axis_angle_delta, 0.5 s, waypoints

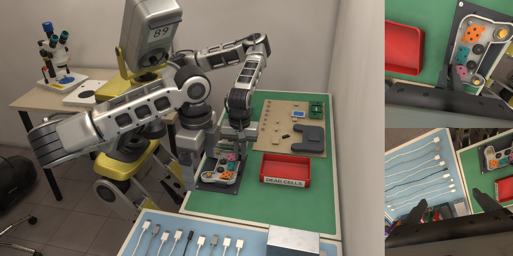R 354 -317 247, 0 0 -100, 0 100 0, 110. L 351 -2 48, 0 0 -100, -99 -12 0, 9. Base. Camera 607 -848 738, -37 75 -54, 92 39 -9

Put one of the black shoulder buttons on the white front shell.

right position: 0.0 0.0 0.0; rotation: -0.08 -1.00 0.00 0.1
left position: 0.3 -0.1 -0.3; rotation: -0.12 0.02 -0.99 0.8; gripper: 0.7
base: 0.0 0.0 0.0
